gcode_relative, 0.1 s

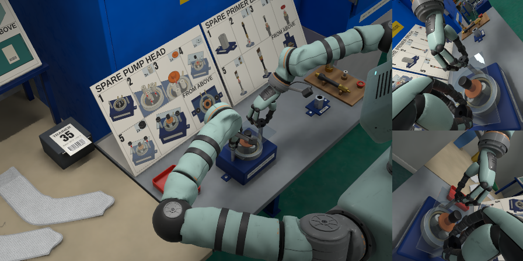R 476 -68 132, -1 -1 -100, 34 94 -1, 17, tips 14 25 104, 20 54 105, 2 54 105. L 477 54 133, 1 1 -100, -51 86 1, 17, tips 14 -26 104, 21 -55 105, 2 -55 105. Base. Camera -151 780 1160, 51 -48 -71, -70 -71 -3

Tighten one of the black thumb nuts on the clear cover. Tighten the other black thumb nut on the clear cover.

T1 G91 G1 X0.4 Y-0.4 Z0.0 A-0.4 B0.4 C-11.6 S2.6
T1 M100 (thumb) -1.0 -4.3 3.1
T1 M100 (index) -0.1 2.1 1.0
T1 M100 (middle) -0.2 2.9 1.0
T2 G91 G1 X0.3 Y-0.8 Z-0.7 A0.0 B0.4 C-11.7 S2.5
T2 M100 (thumb) -0.7 3.8 2.1
